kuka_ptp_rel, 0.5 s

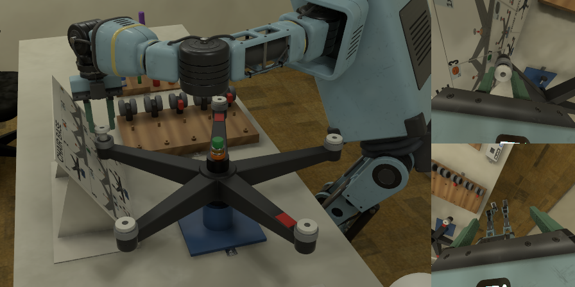R joints 139 35 -73 102 -60 114 -104, 402 -159 455, 0 0 -100, 0 -100 0, 110. L joints 121 79 -98 87 87 -97 -33, 435 575 188, -11 10 -99, -67 -75 0, 36. Torso joints 434. Base. Camera -366 1385 803, 44 -73 -52, -86 -52 0

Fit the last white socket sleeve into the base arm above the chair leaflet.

L: PTP_REL {A1 -1.40, A2 3.53, A3 0.74, A4 1.34, A5 2.54, A6 5.76, A7 -1.92}
L: GRIP(29.9)
